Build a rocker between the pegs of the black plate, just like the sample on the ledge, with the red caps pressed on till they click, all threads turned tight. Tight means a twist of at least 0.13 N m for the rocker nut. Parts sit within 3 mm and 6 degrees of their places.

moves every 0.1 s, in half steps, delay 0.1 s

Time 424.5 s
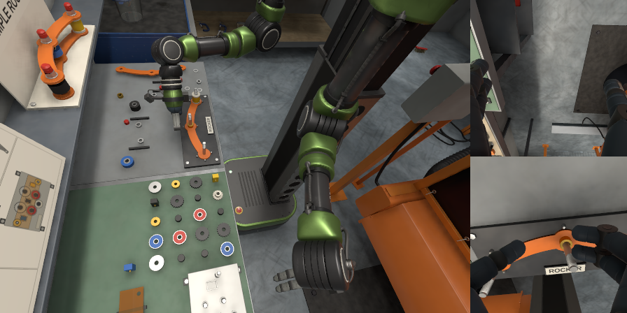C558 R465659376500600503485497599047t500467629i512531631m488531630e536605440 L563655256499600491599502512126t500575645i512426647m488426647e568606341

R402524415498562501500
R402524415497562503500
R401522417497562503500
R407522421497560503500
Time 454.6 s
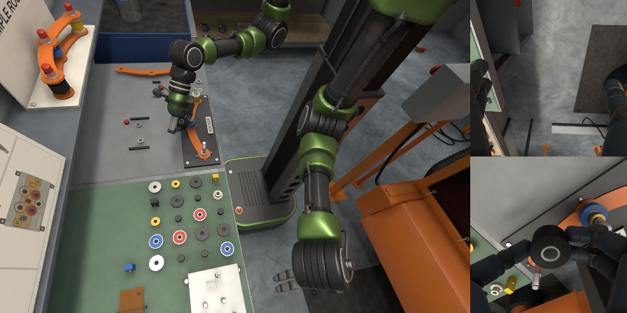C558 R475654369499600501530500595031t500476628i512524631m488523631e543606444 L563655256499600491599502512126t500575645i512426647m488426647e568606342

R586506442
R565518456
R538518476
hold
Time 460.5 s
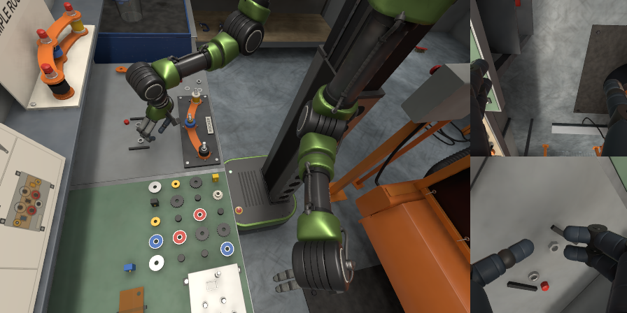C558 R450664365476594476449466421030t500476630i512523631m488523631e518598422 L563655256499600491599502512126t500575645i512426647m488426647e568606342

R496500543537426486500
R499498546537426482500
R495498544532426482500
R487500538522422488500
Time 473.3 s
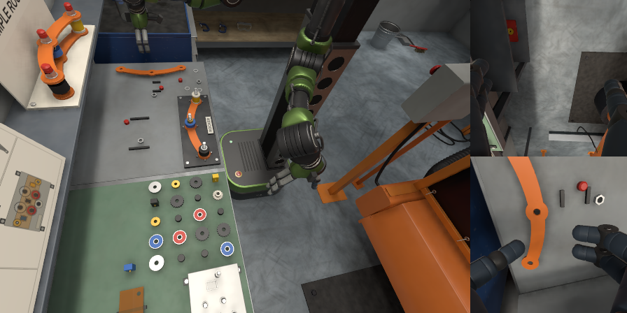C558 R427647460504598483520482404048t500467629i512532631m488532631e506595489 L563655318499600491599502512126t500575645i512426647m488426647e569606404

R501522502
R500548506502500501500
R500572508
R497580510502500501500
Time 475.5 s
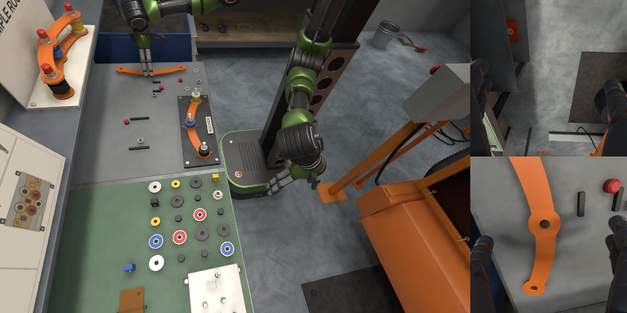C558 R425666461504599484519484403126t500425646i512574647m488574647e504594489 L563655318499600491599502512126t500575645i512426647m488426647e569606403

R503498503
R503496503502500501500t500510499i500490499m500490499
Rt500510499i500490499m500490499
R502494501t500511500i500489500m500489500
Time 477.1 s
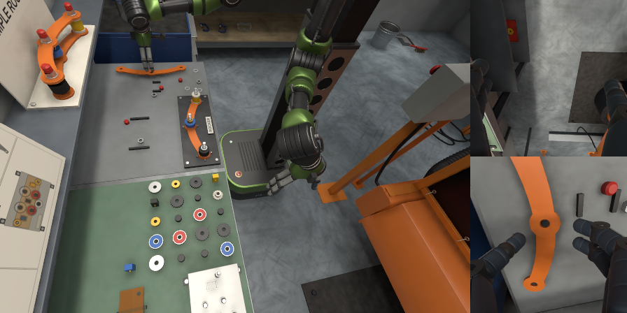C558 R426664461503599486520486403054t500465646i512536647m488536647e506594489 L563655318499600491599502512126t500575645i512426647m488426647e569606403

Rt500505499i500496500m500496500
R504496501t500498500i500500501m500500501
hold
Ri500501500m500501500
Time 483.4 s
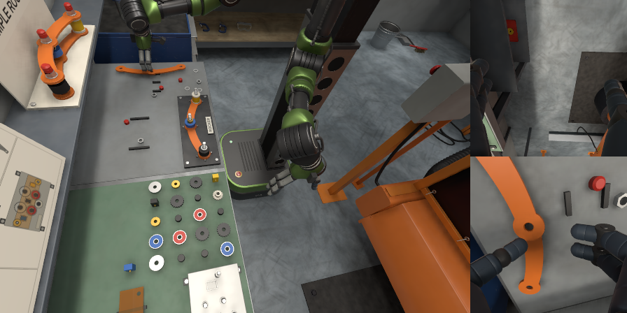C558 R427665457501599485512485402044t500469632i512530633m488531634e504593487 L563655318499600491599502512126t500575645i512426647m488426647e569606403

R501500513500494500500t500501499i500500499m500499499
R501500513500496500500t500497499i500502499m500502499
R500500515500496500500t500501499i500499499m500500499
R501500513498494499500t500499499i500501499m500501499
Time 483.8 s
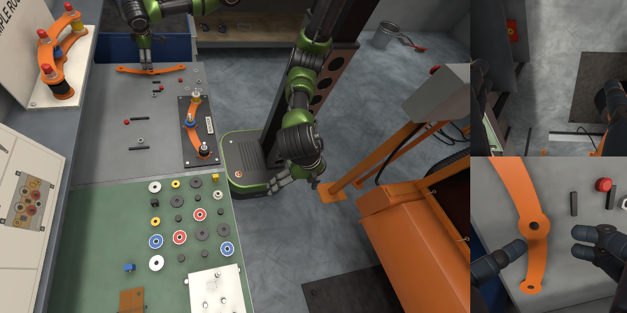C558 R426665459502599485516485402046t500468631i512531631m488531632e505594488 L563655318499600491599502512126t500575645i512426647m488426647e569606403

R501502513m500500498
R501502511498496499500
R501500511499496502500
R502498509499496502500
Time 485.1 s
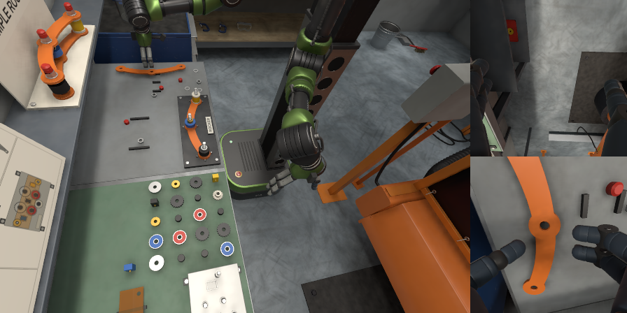C558 R426666463503599484521484404047t500467630i512532631m488532630e506595490 L563655318499600491599502512126t500575645i512426647m488426647e569606403

R503560503
R502548501t500504500i500496500m500496500
R502530501i500495500m500495500
R502514501t500505500i500495500
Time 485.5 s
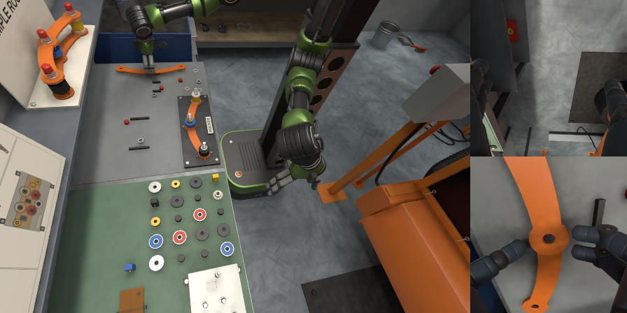C558 R426676463503599483521483404044t500469630i512530631m488530630e505594489 L563655318499600491599502512126t500575645i512426647m488426647e569606403

Rt500505500i500495500m500495500
Rt500501499i500499500m500500501
Rt500504498i500498499m500498499
hold
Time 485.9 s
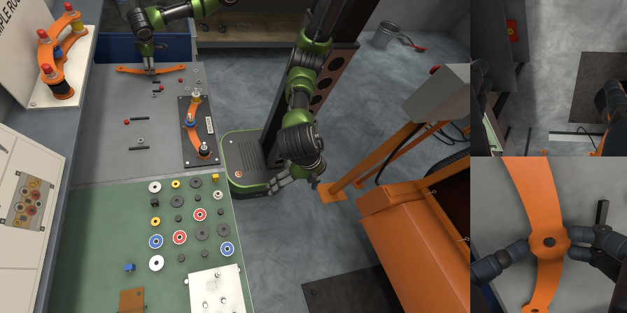C558 R426677462502599483521483404037t500473629i512527630m488527630e504594489 L563655318499600491599502512126t500575645i512426647m488426647e569606403

Rt500504499i500497499m500497499
R501498502
hold
Ri500497499
R502498501
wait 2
R501498502
R501496502
hold
Rt500503499i500496499m500496499
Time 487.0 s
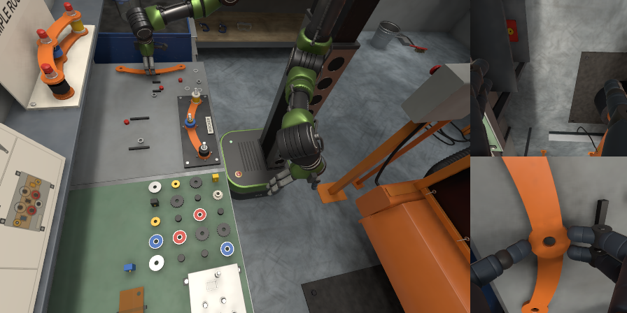C558 R426676462502599483521483404035t500474629i512527630m488526630e504594489 L563655318499600491599502512126t500575645i512426647m488426647e569606403

Rt500503499
Rt500504499i500496499
Rt500504499i500495499m500496499
Rt500504498m500495498
Rt500504499i500494498m500494498
Rt500505498i500493498
hold
hold
Rt500507497i500492497m500493497
hold
Rt500508497i500491497m500492497
hold
Rt500509496i500490496m500491496
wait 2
R503486503t500511495i500489496m500489496
R502474501499500498500
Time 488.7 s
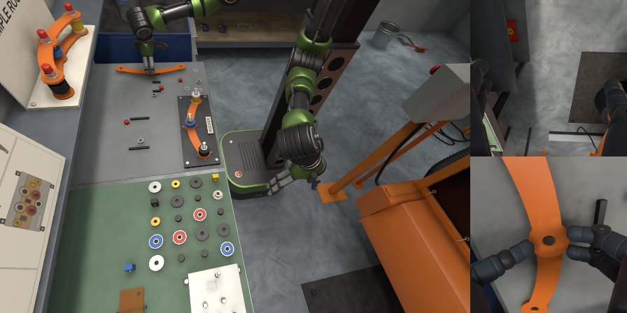C558 R426676462502599483521483404032t500477628i512526631m488526631e504594489 L563655318499600491599502512126t500575645i512426647m488426647e569606403

R505464491501504498500
R507460477501512498500t500514492i500489495m500489495
R515456454502524501500
R519452435502534501500t500516491i500488495m500489495
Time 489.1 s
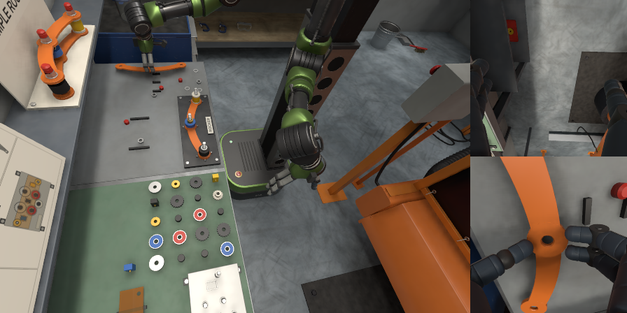C558 R427671460503599483516483403032t500475629i512525631m488524631e505594489 L563655318499600491599502512126t500575645i512426647m488426647e569606403

R524454424504540501500
R523454419504542499500
R526454418504542499500t500517490i500487494m500487495
R524454417502542499500
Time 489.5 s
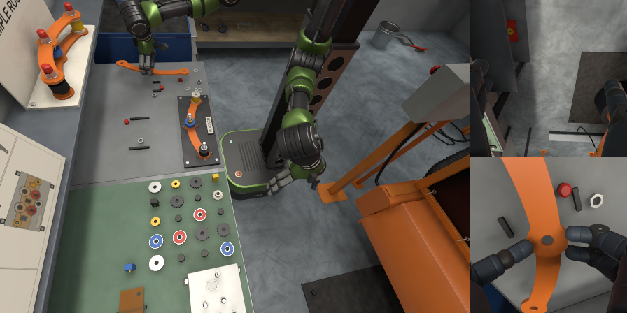C558 R431663446498599485491485401032t500476629i512525631m488524631e504592483 L563655318499600491599502512126t500575645i512426647m488426647e569606404

R519456412499542504500t500518489i500486494m500487494
R510456407494540507500
R505460404491540508500t500519488m500486493
R504464406490540507500t500520488i500485494
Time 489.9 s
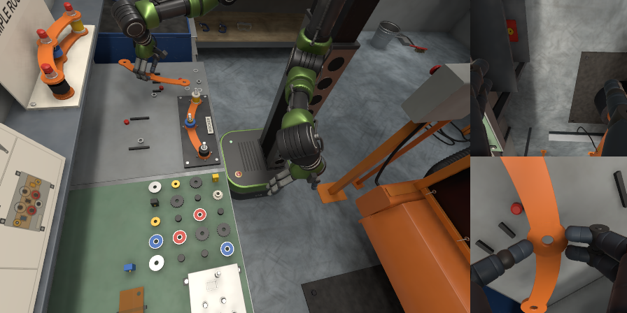C558 R433657432493599486469484406032t500476629i512525631m488524631e501587474 L563655318499600491599502512126t500575645i512426647m488426647e569606404

R507470412490540505500
R513472420491542504500t500521487i500484493m500485493
R519474428492542500500
R525478436495542496500
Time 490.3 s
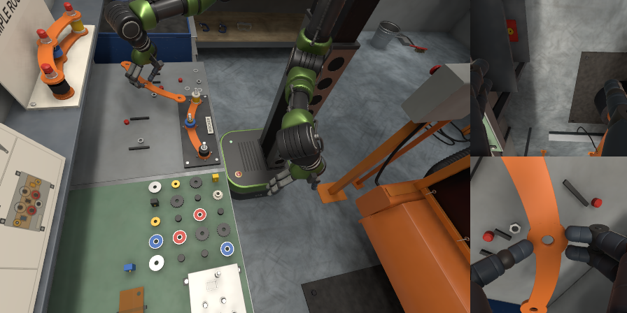C558 R434652415485597483447477418032t500476629i512525631m488524631e498581466 L563655317499600491599502512126t500575645i512426647m488426647e569606404

R537480438498542493500
R547480437499542489500
R562484437501542488500
R572488444504540487500
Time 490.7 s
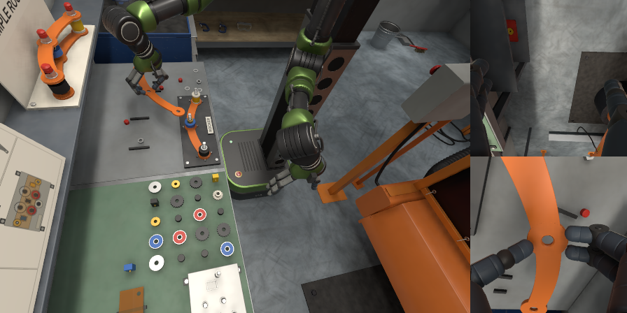C558 R440649402484598485426478436032t500476629i512525631m488524631e497575459 L563655318499600491599502512126t500575645i512426647m488426647e569606404

R582496455506538485500
R589504465509538484500
R591510468509538484500
R589512467508538486500
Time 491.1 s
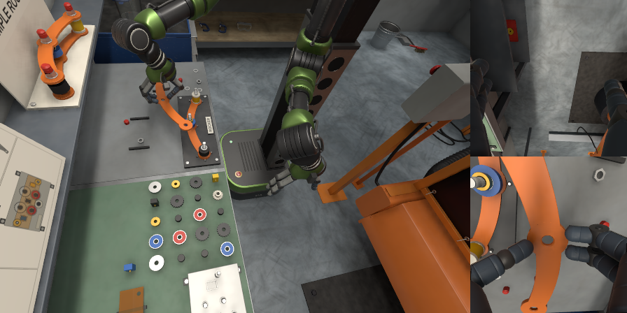C558 R454649393489599493411487456032t500476629i512525631m488524631e500573454 L563655317499600491599502512126t500575645i512426647m488426647e569606404

R576512468505536489500
R561512470504530495500
R539508480501520498500
hold
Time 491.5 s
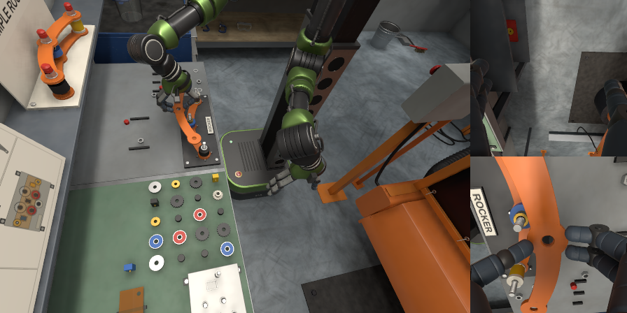C558 R469652386495600499402495479032t500476629i512525631m488524631e504573451 L563655318499600491599502512126t500575645i512426647m488426647e569606404

hold
R501494504499500498500
hold
hold
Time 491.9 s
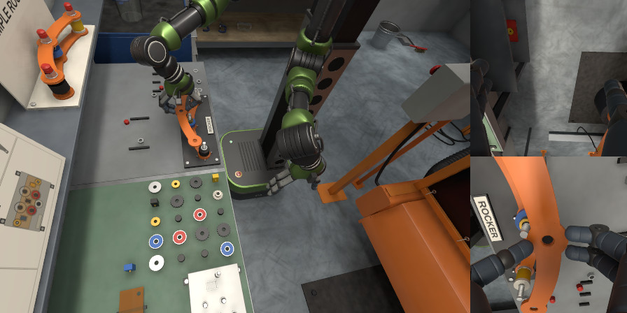C558 R470652385495600499402495481032t500476629i512525631m488524631e505574451 L563655318499600491599502512126t500575645i512426647m488426647e569606404

R519498506499498496500
R535502508500498492500
R543506510500498492500
R535504508500498492500
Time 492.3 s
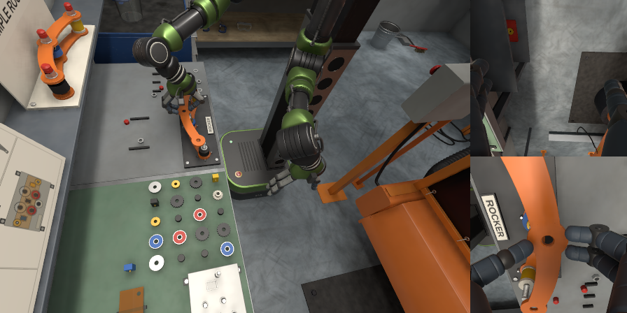C558 R473653386498600499402498481032t500476629i512525631m488524631e506575451 L563655317499600491599502512126t500575645i512426647m488426647e569606404

R522506509
R511506505
R503506503
R501506502
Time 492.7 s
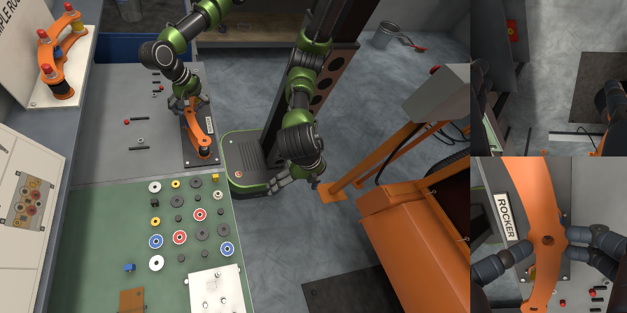C558 R477655387501600499402501480032t500476629i512525631m488524631e507577452 L563655318499600491599502512126t500575645i512426647m488426647e569606404

R501506502t500521486m500485494
R503506503
R503504503
R501506502
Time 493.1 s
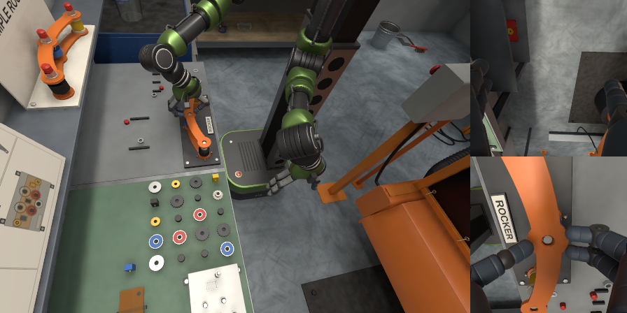C558 R477657387501600499402501480032t500476628i512525631m488525631e507576452 L563655318499600491599502512126t500575645i512426647m488426647e569606404

R501512502
R501518502
R501522502
R501526502t500516491i500487494m500488495
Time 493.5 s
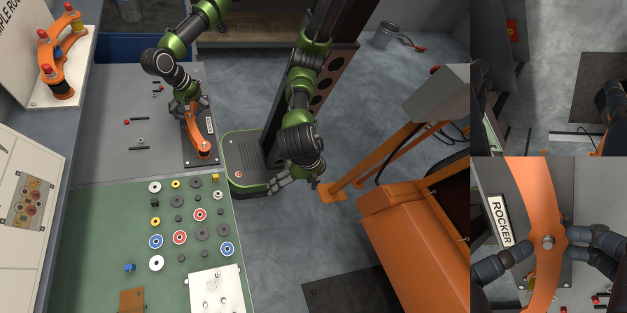C558 R477660387501600499402501480032t500476628i512525632m488525631e506574450 L563655318499600491599502512126t500575645i512426647m488426647e569606404

R501522504t500505498i500495498m500495498
R501516504499500502500t500498502i500499499m500499499
R499502502t500497501i500502499m500501499
Rt500496500i500504500m500504500
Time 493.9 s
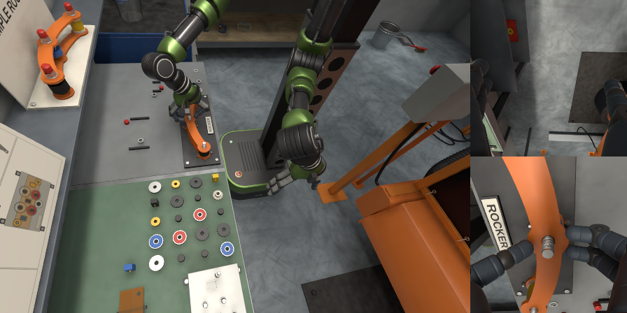C558 R477663387501600499402501480032t500476628i512525632m488525631e504569447 L563655317499600491599502512126t500575645i512426647m488426647e569606404

Rt500495500i500505500m500505500
Rt500492502i500506500m500506500
Rt500493502
Rt500496501i500502499
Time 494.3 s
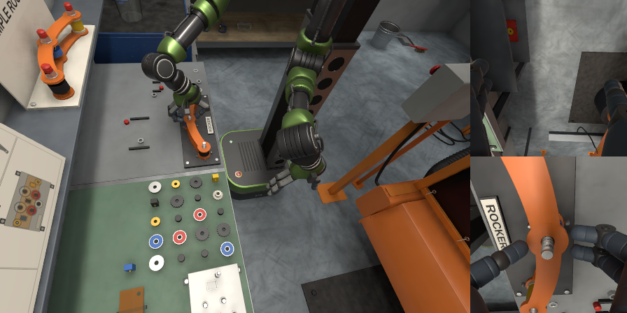C558 R477664387501600499402501480045t500469629i512531632m488531631e504569447 L563655318499600491599502512126t500575645i512426647m488426647e569606404

Rt500499500
hold
hold
Rm500500499
hold
R505496506
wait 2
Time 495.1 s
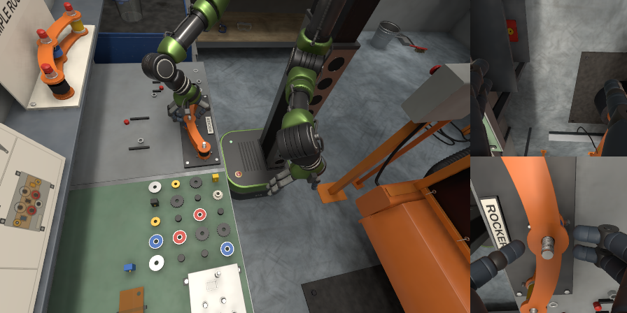C558 R477664387501600499402501480048t500467629i512532631m488532630e504570447 L563655318499600491599502512126t500575645i512426647m488426647e569606404

hold
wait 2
R501486502e497484497 L501488502e499490498
R501470502e497468497 L501472502e499474498
R501456502e499454498 L501456502e499458498
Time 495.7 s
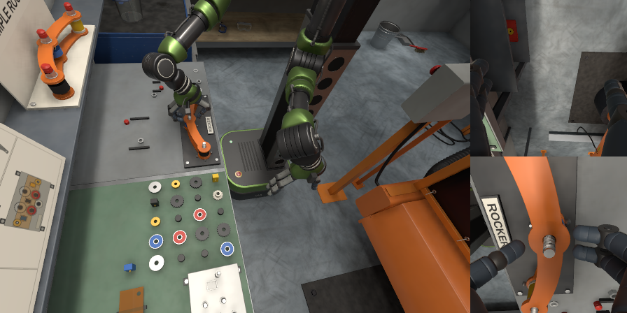C558 R477663387501600499402501480048t500467629i512532631m488532630e504571448 L563655318499600491599502512126t500575645i512426647m488426647e569605404

R503454505e499450498 L501454502e499454498
R503462505e499458498 L501462502e499462498
R503478505e499474498 Le499478498
L501492502
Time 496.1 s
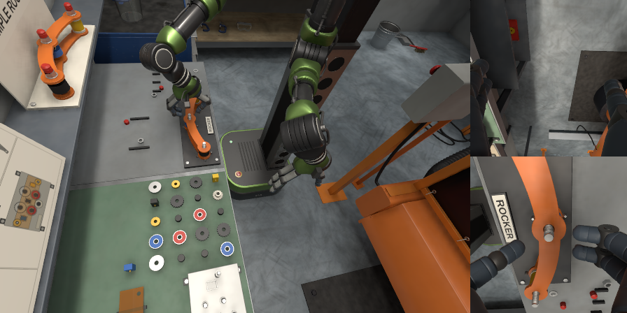C558 R477656387501600499402501480048t500467629i512532631m488532630e504563448 L563648318499600491599502512126t500575645i512426647m488426647e569598404

hold
hold
hold
hold
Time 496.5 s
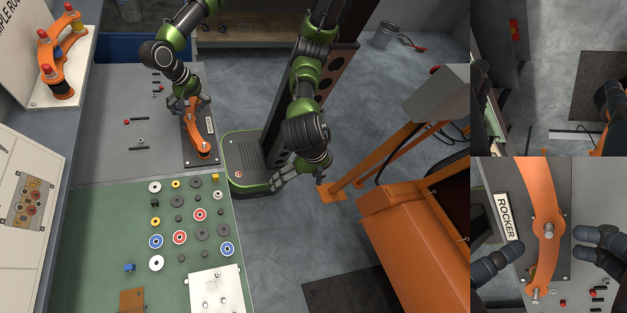C558 R477655387501600499402501480048t500467629i512532631m488532630e504562448 L563647318499600491599502512126t500575645i512426647m488426647e569597404

R505498526500508500500t500505500i500495500m500495500
R507500548500514500500
R508502573500522500500t500505500i500495500m500495500
R509502592499530502500t500505500i500495500m500495500
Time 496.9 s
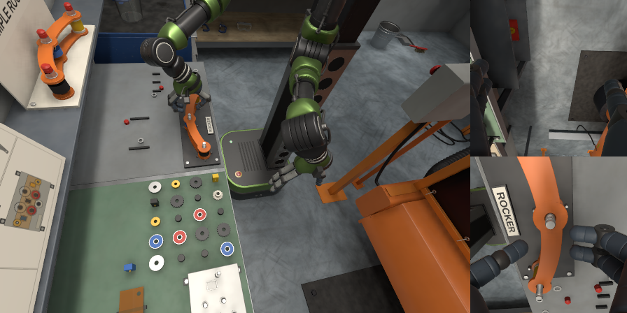C558 R477655392501600499401501485041t500471630i512528631m488528630e507569454 L563647317499600491599502512126t500575645i512426647m488426647e569597404

R511504612499536502500t500501500i500499500m500499500
R512506622499542502500t500506498i500496499m500496499
R512510622499542502500t500501500i500499500m500500501
R512516622502542501500t500505498i500496499m500497499
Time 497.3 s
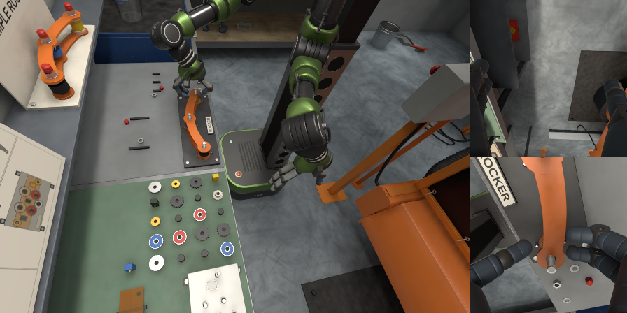C558 R479656411500600498400500508032t500476629i512525630m488525630e517586474 L563646318499600491599502512126t500575645i512426647m488426647e569597404

R513524620502540499500t500500501i500499500m500500501
R512538618502538499500t500499501m500499500
R511548607502536499500
R509548590502532499500
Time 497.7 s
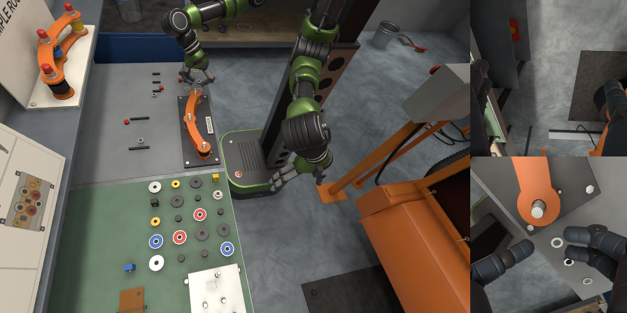C558 R480660430500600499405500530030t500476629i512523630m488524631e528594492 L563646318499600491599502512126t500575645i512426647m488426647e569597403

R508538567502524501500
R506522537
R504510516499506502500
hold
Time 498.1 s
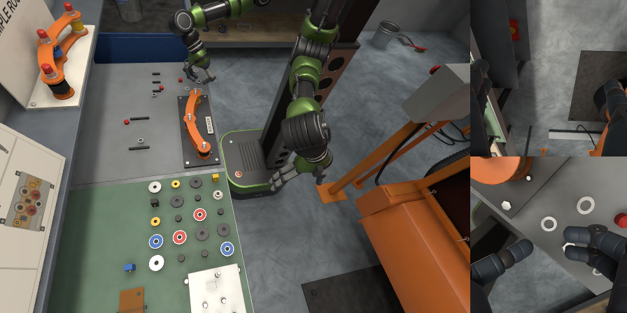C558 R482668443500600500411500545031t500476629i512523630m488524631e535596500 L563646318499600491599502512126t500575645i512426647m488426647e569597403

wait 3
R501498502
hold
R500500500
hold
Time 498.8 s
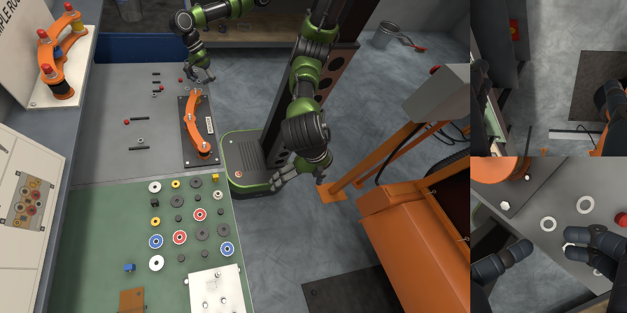C558 R482668443500600500411500546031t500476629i512523630m488524631e535596500 L563646318499600491599502512126t500575645i512426647m488426647e569597403

hold
hold
R502526501
R504550501
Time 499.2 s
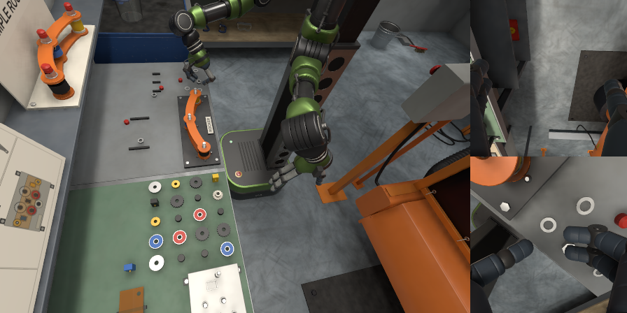C558 R482668443500600500411500546031t500476629i512523630m488524631e535596500 L563646318499600491599502512126t500575645i512426647m488426647e569597403

R504560501
R502550501t500504500i500496500m500496500
R502532501500498500500t500505500m500495500
Rt500505500i500495500m500495500
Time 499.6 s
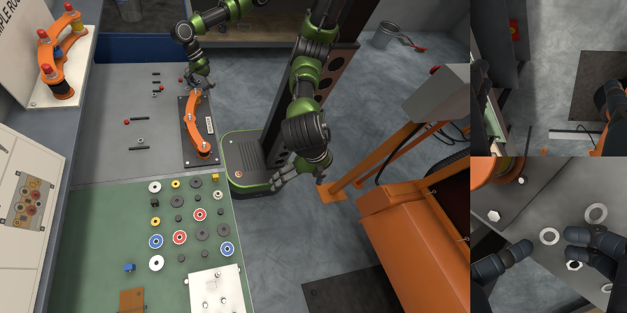C558 R482677442500600500411500546029t500476630i512522630m488523630e533596499 L563646318499600491599502512126t500575645i512426647m488426647e569597403

R501504502500500500500t500505500i500496500m500495500
Rt500505500i500496500m500495500
Rt500505500i500496500m500495500
Rt500505500i500496500m500495500
